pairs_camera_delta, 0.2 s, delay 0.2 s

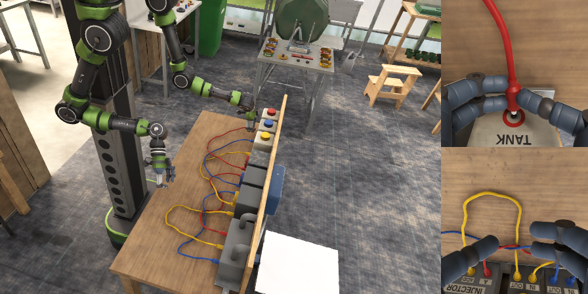R -221 162 1224, 22 84 49, 20 -53 83, 29, tips 0 -24 129, 12 23 131, -12 23 131. L 188 -103 1680, 13 79 60, 38 -60 71, 6, tips 0 10 126, 12 -13 131, -12 -13 131. Base. Camera 1895, 8 -74 -67

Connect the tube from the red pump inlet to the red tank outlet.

R: position x=+0 y=+0 z=+0 grip=+1 thumb thumb_x=+0 thumb_y=+1 thumb_z=+0 index index_x=+0 index_y=+0 index_z=+0 middle middle_x=+0 middle_y=+0 middle_z=+0 | L: position x=+10 y=+2 z=-3 rotation rx=+0.1 ry=+0.1 rz=+0.1 grip=-6 thumb thumb_x=+0 thumb_y=-12 thumb_z=-7 index index_x=+0 index_y=+13 index_z=-8 middle middle_x=+0 middle_y=+13 middle_z=-8 | base forward=+0 left=+0 turn_left=+0.0
